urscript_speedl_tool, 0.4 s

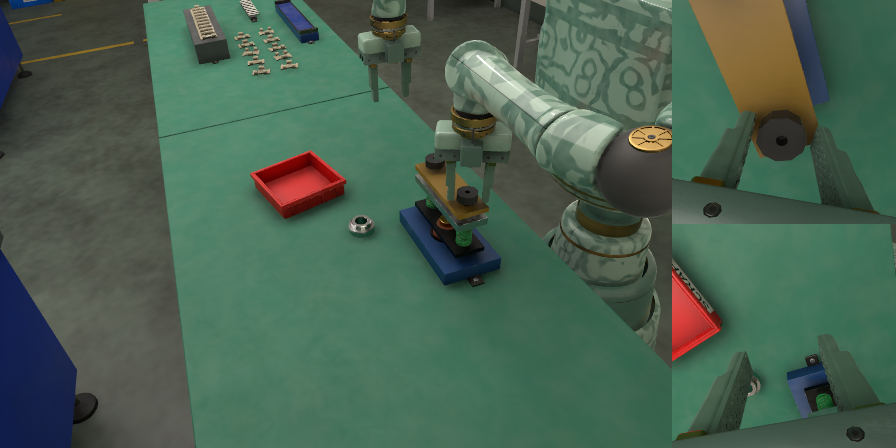R 69 475 1009, 0 100 0, 98 0 21, 52. L 175 528 722, 1 100 0, 97 -1 -23, 45. Base. Camera 687, -5 62 78, 100 8 0

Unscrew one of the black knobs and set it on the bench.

speedl(in_tool([0.000, 0.000, 0.000, 0.00, 0.00, 0.00]), a=5) # right
rq_move(134) # right
speedl(in_tool([-0.002, 0.001, -0.001, 0.01, 0.00, 2.10]), a=5) # left
rq_move(151) # left
set_base([0.000, 0.000, 0.000])
